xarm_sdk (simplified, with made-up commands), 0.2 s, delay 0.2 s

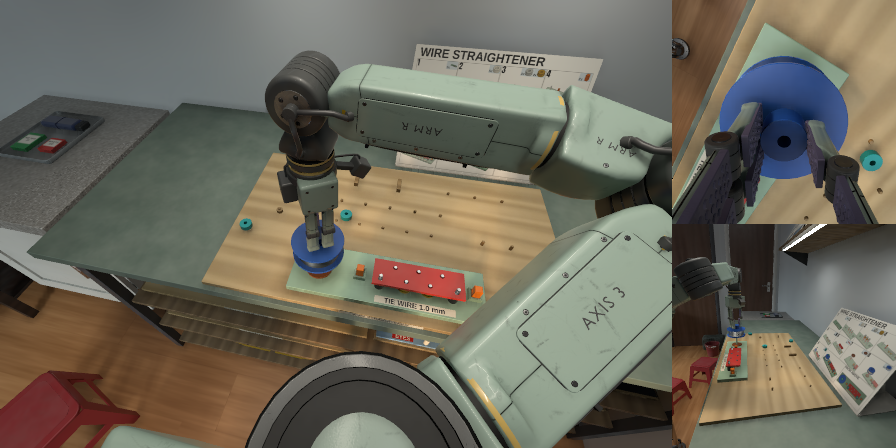R 534 115 905, 0 0 -100, 87 50 0, 29. Base. Camera 231 16 1315, 62 13 -77, 21 -98 0
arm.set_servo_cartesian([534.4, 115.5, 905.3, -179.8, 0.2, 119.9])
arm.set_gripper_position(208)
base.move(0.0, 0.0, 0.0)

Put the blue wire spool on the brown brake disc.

arm.set_servo_cartesian([534.5, 115.5, 899.3, -179.8, 0.2, 120.0])
arm.set_gripper_position(145)
